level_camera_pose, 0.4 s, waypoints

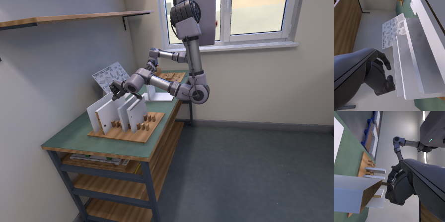R -208 413 1358, -62 48 -62, 59 -23 -77, 0, tips 15 38 107, 21 53 109, 5 45 63, -12 43 56, -28 41 51. L -359 392 968, -82 57 -1, 15 21 -96, 6, tips 16 -31 108, 22 -62 110, 5 -43 74, -11 -40 66, -27 -38 59. Base. Camera 1417, -5 47 88, 99 11 0
R448603590438548438559477423000t500500500i500500500m500500500r500500500l500500500 L410598492418557499515521404006t500500500i500500500m500500500r500500500l500500500 B500500500

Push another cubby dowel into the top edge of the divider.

R448604590438548438559477423000t502505498i499492495r500499500 L410598492418557499515521404007t500501500
